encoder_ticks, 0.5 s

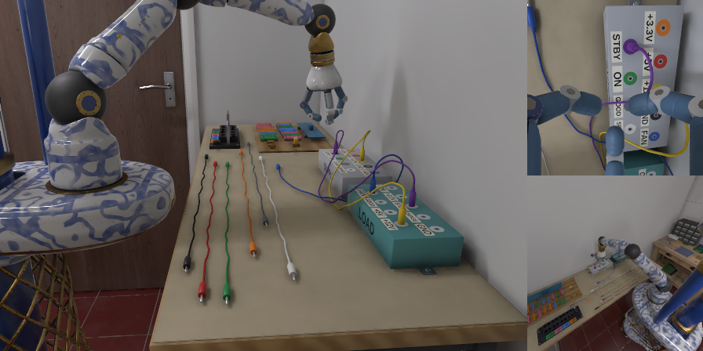R joints -42 43 -39 74 35 64 31, 614 215 1010, 14 13 -98, 85 -53 5, 29, tips 0 -22 133, 19 11 133, -21 12 133. Torso joints 540. Base. Camera 361 -862 1215, 8 95 -31, 100 -8 0
1570,2540,1606,2888,2442,2771,2403,29,0,-22,133,19,11,133,-21,12,133,540,0,0,2048

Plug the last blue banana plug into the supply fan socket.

1528,2492,1604,3048,2604,2766,2646,28,0,-22,132,19,11,133,-19,11,133,539,0,0,2048
